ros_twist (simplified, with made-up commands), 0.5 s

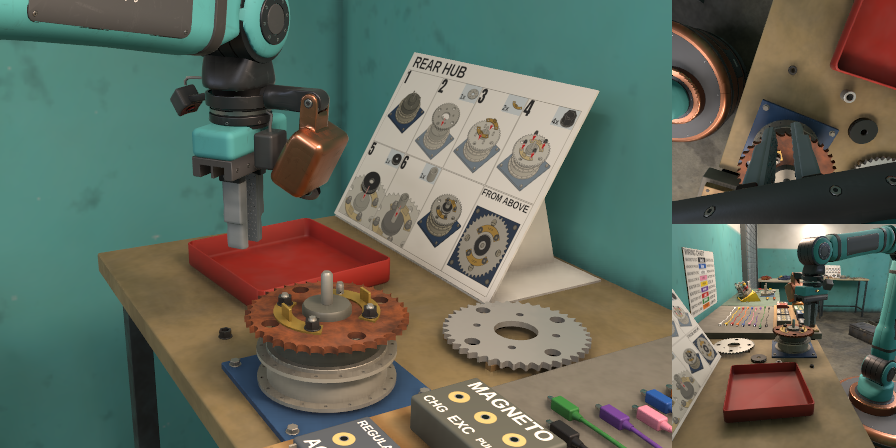R 484 270 146, 0 0 -100, 81 59 0, 17. Base. Camera 180 -513 438, 44 84 -32, 89 -46 0

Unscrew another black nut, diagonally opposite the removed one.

twist: {linear: {x: 0.024, y: -0.206, z: -0.053}, angular: {x: 0.01, y: 0.01, z: -1.76}}
gripper: {position: 0.017}
cmd_vel: {linear: {x: 0.000, y: 0.000}, angular: {z: 0.000}}
